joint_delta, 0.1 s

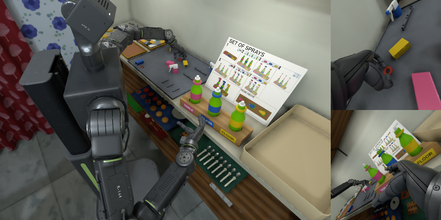R joints -8 48 -21 127 119 -22 11, 375 -71 937, -14 99 0, 99 14 0, 81, tips 13 -10 103, 18 89 104, 3 90 105, -11 90 102, -24 88 86. L joints 62 76 -77 60 113 -44 -38, 507 585 837, -4 1 -100, -98 17 5, 10, tips 14 -23 91, 15 -55 91, 6 -36 56, -8 -34 51, -18 -33 46. Torso joints 681. Base. Camera 181 -604 1569, 12 69 -71, 98 -21 -4

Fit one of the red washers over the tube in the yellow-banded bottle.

Rt500500500i500500500 L514510505512485483515490t501497498i501504499m500499498r500499498l500499498 B500500500
